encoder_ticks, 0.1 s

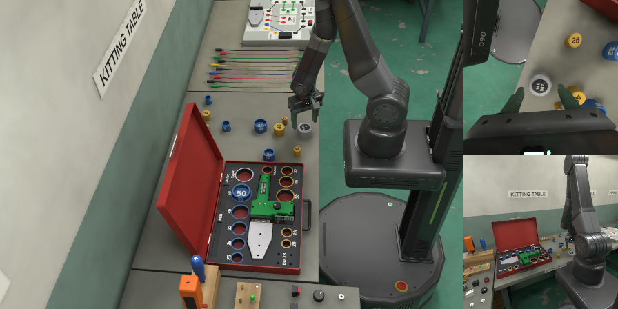R joints 12 35 128 0 17 50, 308 -118 55, 1 0 -100, 88 47 0, 69. Torso joints 435. Base. Camera 313 1118 1191, 15 -68 -72, -99 -12 -9
2182,2444,3500,2048,2244,2620,69,435,0,0,2048

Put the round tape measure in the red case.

2183,2479,3504,2048,2205,2619,69,435,0,0,2048
